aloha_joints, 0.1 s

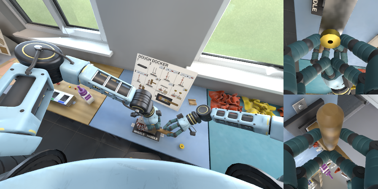R joints 64 64 -111 105 138 -45 -151, 290 -136 100, -29 77 -57, -74 20 64, 20, tips 19 -18 130, 19 18 131, -19 4 131, -19 -8 131. L joints 96 18 -115 121 -103 47 105, 303 -59 187, -1 -35 -94, 100 -2 0, 21, tips 18 18 131, 19 -19 131, -19 -7 127, -19 7 127. Torso joints 812. Base. Camera 125 3 701, 56 4 -83, 6 -100 0
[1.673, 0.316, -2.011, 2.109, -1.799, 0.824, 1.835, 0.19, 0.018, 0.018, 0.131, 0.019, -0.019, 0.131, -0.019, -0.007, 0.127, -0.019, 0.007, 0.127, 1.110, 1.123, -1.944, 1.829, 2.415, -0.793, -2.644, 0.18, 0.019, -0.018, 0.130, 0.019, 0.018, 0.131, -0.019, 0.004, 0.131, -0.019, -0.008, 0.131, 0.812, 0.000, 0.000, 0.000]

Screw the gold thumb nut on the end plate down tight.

[1.624, 0.302, -1.970, 1.967, -1.450, 0.890, 0.939, 0.06, 0.018, 0.009, 0.128, 0.019, -0.006, 0.126, -0.019, -0.007, 0.126, -0.019, 0.007, 0.126, 1.102, 1.114, -1.944, 1.817, 2.419, -0.791, -2.654, 0.05, 0.019, -0.010, 0.128, 0.019, 0.005, 0.126, -0.019, -0.009, 0.124, -0.019, 0.005, 0.125, 0.816, 0.000, 0.000, 0.000]
